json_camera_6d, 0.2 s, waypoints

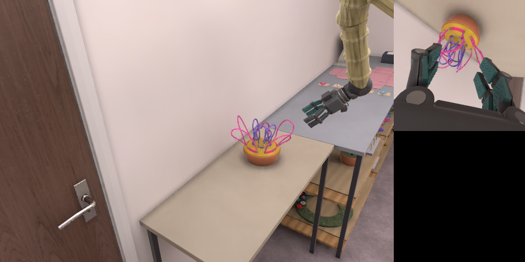R 488 -62 1307, -66 51 55, -19 59 -78, 70. Base. Camera 847, -8 -88 -48
{"arm": {"position": [0.488, -0.062, 1.307], "rotation": [0.725, 0.624, 0.292, -0.193, 0.591, -0.783], "gripper": 0.070}, "base": [0.000, 0.000, 0.000]}

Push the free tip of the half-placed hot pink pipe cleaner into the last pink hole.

{"arm": {"position": [0.477, -0.089, 1.309], "rotation": [0.757, 0.596, 0.267, -0.187, 0.589, -0.786], "gripper": 0.070}, "base": [0.000, 0.000, 0.000]}
